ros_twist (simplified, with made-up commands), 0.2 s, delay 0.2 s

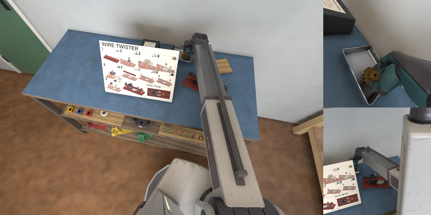R 771 525 886, 0 0 -100, 73 69 0, 30, tips 15 24 122, 25 70 123, 6 67 122, -8 28 65, -17 31 56. Base. Head 34 63. Camera 6 209 1663, 37 26 -89, 57 -82 0

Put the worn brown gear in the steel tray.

twist: {linear: {x: 0.002, y: 0.000, z: -0.032}, angular: {x: 0.00, y: 0.00, z: 0.00}}
gripper: {position: 0.015}
thumb: {thumb_x: -0.004, thumb_y: -0.015, thumb_z: 0.005}
index: {index_x: 0.002, index_y: 0.010, index_z: 0.004}
middle: {middle_x: 0.000, middle_y: 0.010, middle_z: 0.003}
ring: {ring_x: 0.000, ring_y: 0.000, ring_z: 0.000}
little: {little_x: 0.000, little_y: 0.000, little_z: 0.000}
cmd_vel: {linear: {x: 0.000, y: 0.000}, angular: {z: 0.00}}
head: {pan: 0.00, tilt: 0.00}
